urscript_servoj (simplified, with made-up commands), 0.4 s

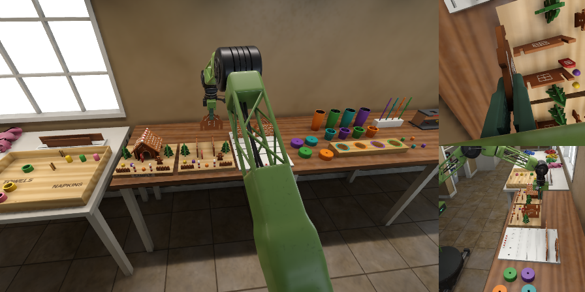R joints -7 53 64 0 63 97, 1061 121 177, 0 0 -100, -100 0 0, 7. Torso joints 615. Base. Camera 26 185 757, 80 -9 -60, -11 -99 0
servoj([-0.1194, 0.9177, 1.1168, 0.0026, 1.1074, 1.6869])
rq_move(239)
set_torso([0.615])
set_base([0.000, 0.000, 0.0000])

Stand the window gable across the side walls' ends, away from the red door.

servoj([-0.1649, 0.9027, 1.1930, 0.0055, 1.0480, 1.7312])
rq_move(255)
